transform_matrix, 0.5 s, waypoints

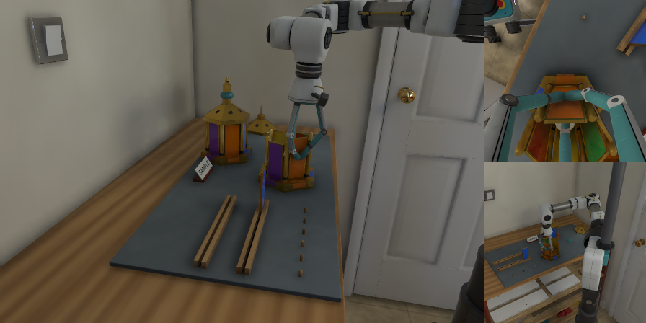R 391 -369 106, -1 -6 -100, 78 -63 3, 2, tips 0 -6 199, 5 2 199, -9 6 199. Base. Camera 915 326 441, -42 -82 -38, -89 45 2
matrix: 0.629 0.777 -0.013 0.391 0.775 -0.629 -0.060 -0.369 -0.054 0.028 -0.998 0.106; gripper: 0.002; thumb: 0.000 -0.006 0.199; index: 0.005 0.002 0.199; middle: -0.009 0.006 0.199
base: 0.000 0.000 0.000

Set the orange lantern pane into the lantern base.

matrix: 0.637 0.771 -0.003 0.391 0.771 -0.637 -0.016 -0.370 -0.014 0.008 -1.000 0.107; gripper: 0.000; thumb: 0.000 0.000 0.197; index: -0.002 -0.002 0.196; middle: 0.000 0.001 0.196
